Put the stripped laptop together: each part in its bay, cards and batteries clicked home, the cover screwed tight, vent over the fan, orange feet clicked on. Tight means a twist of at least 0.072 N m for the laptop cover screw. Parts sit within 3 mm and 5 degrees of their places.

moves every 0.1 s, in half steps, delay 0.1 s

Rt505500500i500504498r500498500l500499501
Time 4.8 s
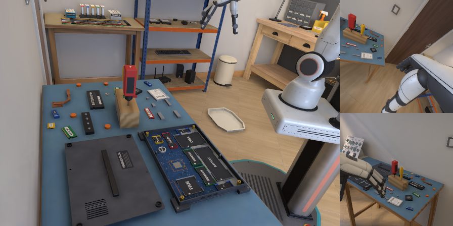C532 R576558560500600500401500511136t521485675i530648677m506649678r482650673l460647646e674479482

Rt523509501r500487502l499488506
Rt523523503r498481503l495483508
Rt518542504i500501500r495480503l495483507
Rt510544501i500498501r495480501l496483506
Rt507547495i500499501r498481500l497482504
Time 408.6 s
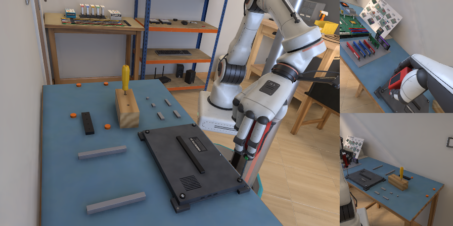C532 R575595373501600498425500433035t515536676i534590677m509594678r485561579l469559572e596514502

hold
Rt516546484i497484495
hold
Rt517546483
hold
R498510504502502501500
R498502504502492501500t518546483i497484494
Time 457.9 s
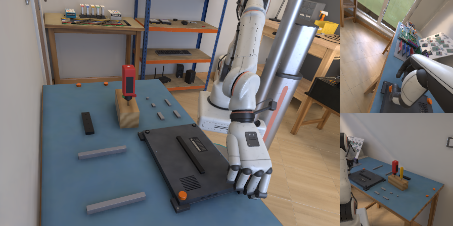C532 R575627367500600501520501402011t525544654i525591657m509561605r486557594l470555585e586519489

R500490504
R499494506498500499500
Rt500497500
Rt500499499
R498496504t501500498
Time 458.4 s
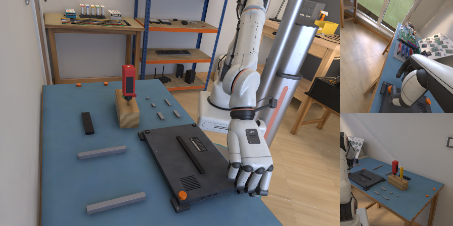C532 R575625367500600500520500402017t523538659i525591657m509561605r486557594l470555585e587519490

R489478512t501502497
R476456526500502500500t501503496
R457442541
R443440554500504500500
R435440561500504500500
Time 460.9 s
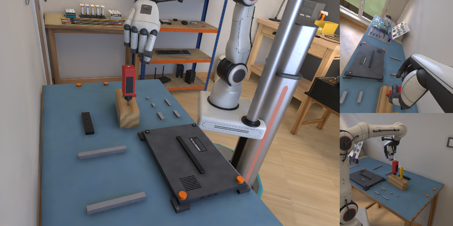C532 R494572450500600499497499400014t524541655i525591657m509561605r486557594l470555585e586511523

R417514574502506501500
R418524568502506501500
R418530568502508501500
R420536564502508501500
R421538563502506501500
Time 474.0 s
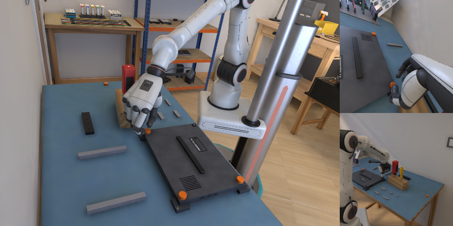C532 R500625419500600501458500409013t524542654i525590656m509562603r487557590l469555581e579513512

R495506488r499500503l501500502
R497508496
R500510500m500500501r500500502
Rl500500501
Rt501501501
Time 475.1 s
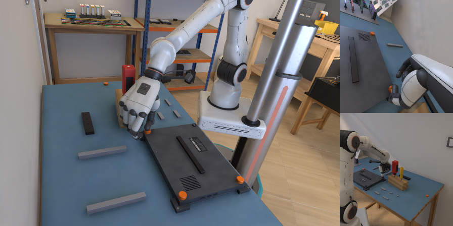C532 R498627416500600501458500409013t524542654i524591657m509562605r486557594l469555585e576514509

R504534502
R502536501
R502538501498500499500
R503538499
R503536499t501500506
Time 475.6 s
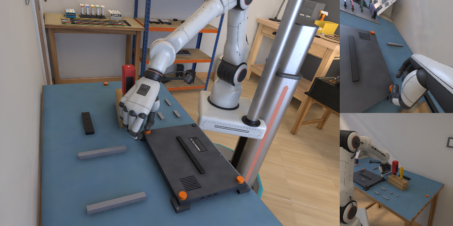C532 R498628417500600501458501409013t525543651i524591657m509562605r486557594l469555585e575515509

R504524497
R504510497t500500507
R505496498t500500507
R504486500t500499506
R502488501
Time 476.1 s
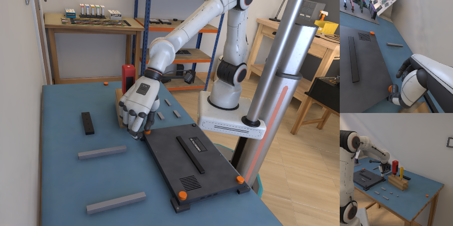C532 R499627416500600501458501409012t524543656i524591657m509562605r486557594l469555585e576515509

R502494501
Rt500500497
Rt500500496
Rt500500496
hold
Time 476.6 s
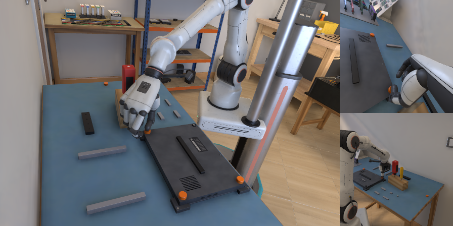C532 R499625416500600500458500409013t525542656i524591657m509562605r486557594l469555585e577514510

R501498503
hold
R501500503
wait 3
R511478514
R520458531
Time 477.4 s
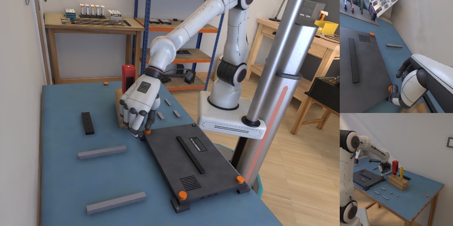C532 R499625416500600500458500409013t525542655i524591657m509562605r486557594l469555585e577514510

R533442550
R542442567
R544444577
R543446583
R537450586
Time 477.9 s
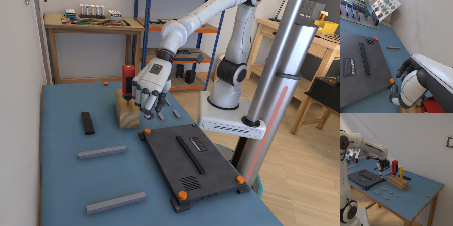C532 R508612430499600499458499409013t525542655i524591657m509562605r486557594l469555585e592511524

R532450591
R526452594
R517454599
R503458598
R490462598
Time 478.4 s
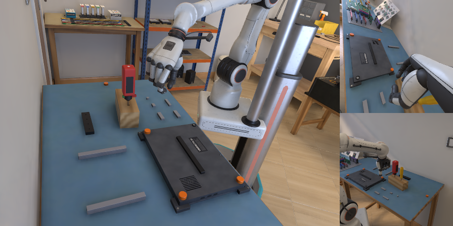C532 R515599454499600498458498409013t525542655i524591657m509562605r486557594l469555585e613513537

R476466600
R461470597
R447478594
R439486588
R430492583
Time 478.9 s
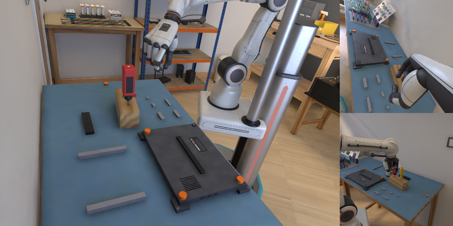C532 R508590480499600498458498409013t525542655i524591657m509562605r486557594l469555585e619513531

R423496580
R417506574
R415514569
R414522562502500501500
R412528558
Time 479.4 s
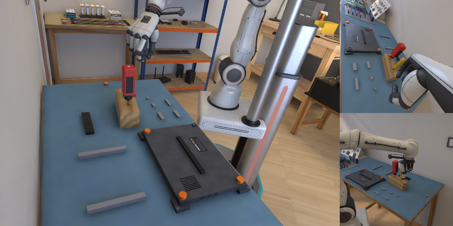C532 R488590500501600499458499409013t525542655i524591657m509562605r486557594l469555585e599510527

R414536550
R414546546
R416554540
R419560535
R422566530
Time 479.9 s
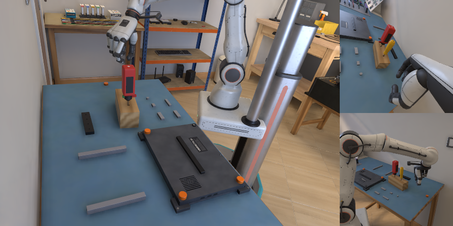C532 R465601513501600499458500409013t525542655i524591657m509562605r486557594l469555585e573513530

R425570524
R435570518
R445566515
R461558509
R476546503
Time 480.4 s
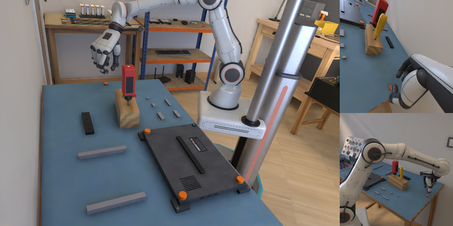C532 R446619519501600500458500409013t525542655i524591657m509562605r486557594l469555585e551523535

R488526501
hold
R502498501
hold
hold
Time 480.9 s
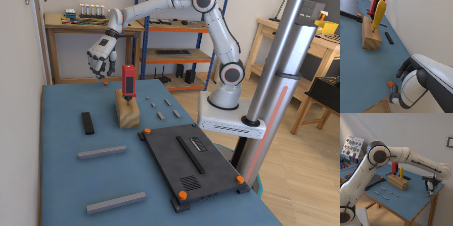C532 R443626520500600500458500409013t525542655i524591657m509562605r486557594l469555585e547525535

hold
R503498499
hold
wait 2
R501518498
R501536498
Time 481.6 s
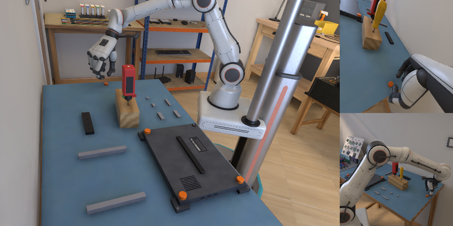C532 R443626520500600500458500409013t525542655i524591657m509562605r486557594l469555585e547525535

R502542501
R502532501
R502522501
R502516501
R502508501
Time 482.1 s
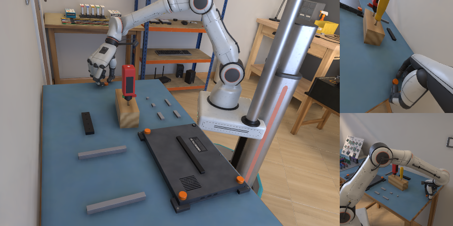C532 R443635520500600500458500409013t525542655i524591657m509562605r486557594l469555585e544527536

hold
hold
Rt500505500i501495501
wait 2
Rt500503500i500495500
Ri500494500
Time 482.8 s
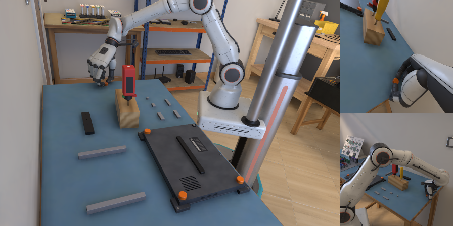C532 R443636519500600499458499409007t525546655i525588657m509562605r486557594l469555585e544528536

Rt500498499i500499499
Rt500500498i500498498m500500498r500500498l501501498
Rt500502498i500497498m500499495r500500496l501501496
Rr500500496
Ri500497500m500500495r500500496l501501496
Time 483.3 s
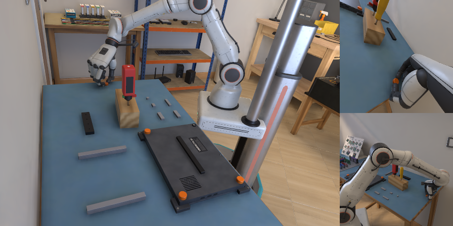C532 R443636520500600499458499409006t524546654i525586656m509561602r486557591l470556582e544528536

Rm500500495r500500496l501501496
Rt500503499r500500496
Rm500500496r500501496l500501497
R502500501i500497499m500500496r500501496l500501497
R502496501m500501496l500501497
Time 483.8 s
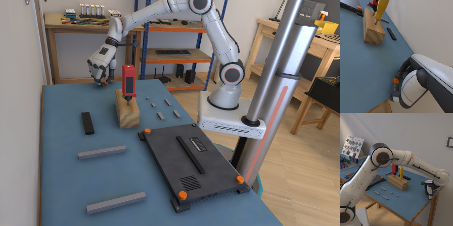C532 R443636520500600499458499409005t524547654i525585656m509561595r486558585l470557577e544528536

R502488501r499501497
R502478501m500502498r499502498
R512470499
R531464496500498500500
R555462490500494500500
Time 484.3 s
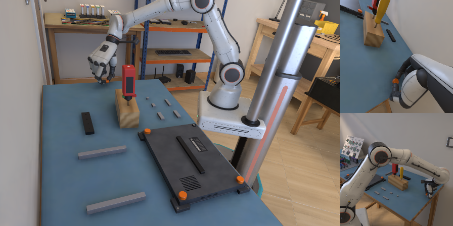C532 R444631519500600500458500409006t524547654i525585656m509563591r486560582l469558574e546526536

R577468481500490500500
R592474471501488498500
R598478463501488498500
R599480456501486498500
R594484452499484497500
